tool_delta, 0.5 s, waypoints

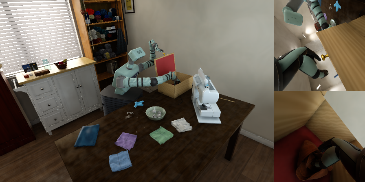R 402 805 1570, 6 100 4, 82 -7 57, 30, tips 13 18 104, 18 61 106, 3 61 105. L 255 433 1744, 82 37 -44, 43 11 90, 22, tips 13 -15 104, 13 -63 105, 5 -37 62. Base. Camera 845, -4 47 88, 100 8 0

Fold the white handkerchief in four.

R499498500500500500504t500496500i500501500m500501500 L500500500500500500499t500500500i500500500m500500500 B500500500
